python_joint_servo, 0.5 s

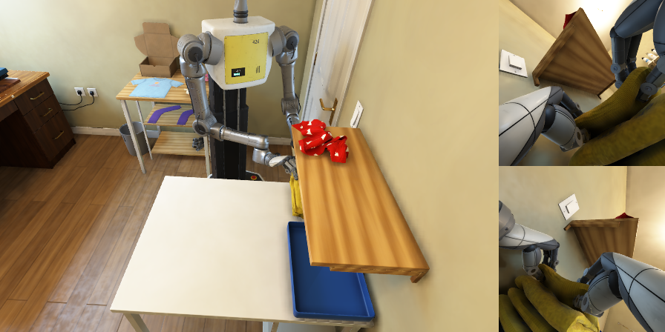R joints -4 -1 -40 96 65 24 -72, 566 63 879, 87 25 -42, 40 12 91, 5, tips 17 38 134, 26 59 136, 4 59 135, -12 60 133. L joints -3 14 -25 96 42 19 -31, 622 167 879, 89 -23 -40, -39 11 -92, 4, tips 17 -39 134, 25 -58 136, 7 -61 136, -11 -60 133. Torso joints 831. Base. Camera 1244 -554 1697, -67 35 -65, 44 90 4
right.servo_j([-0.062, -0.025, -0.699, 1.671, 1.138, 0.414, -1.258])
right.gripper.move(0.005)
right.move_thumb(0.017, 0.038, 0.134)
right.move_index(0.026, 0.059, 0.136)
right.move_middle(0.004, 0.059, 0.135)
right.move_ring(-0.012, 0.060, 0.133)
left.servo_j([-0.051, 0.245, -0.432, 1.669, 0.727, 0.329, -0.547])
left.gripper.move(0.004)
left.move_thumb(0.017, -0.039, 0.134)
left.move_index(0.025, -0.058, 0.136)
left.move_middle(0.007, -0.061, 0.136)
left.move_ring(-0.011, -0.060, 0.133)
torso.move(0.831)
base.move(0.000, 0.000, 0.000)

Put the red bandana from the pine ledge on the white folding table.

right.servo_j([-0.066, -0.023, -0.695, 1.694, 1.174, 0.401, -1.297])
right.gripper.move(0.043)
right.move_thumb(0.014, 0.021, 0.134)
right.move_index(0.024, 0.080, 0.135)
right.move_middle(0.006, 0.080, 0.135)
right.move_ring(-0.011, 0.081, 0.131)
left.servo_j([-0.058, 0.238, -0.420, 1.688, 0.725, 0.308, -0.552])
left.gripper.move(0.043)
left.move_thumb(0.014, -0.021, 0.134)
left.move_index(0.024, -0.080, 0.136)
left.move_middle(0.007, -0.080, 0.136)
left.move_ring(-0.011, -0.081, 0.131)
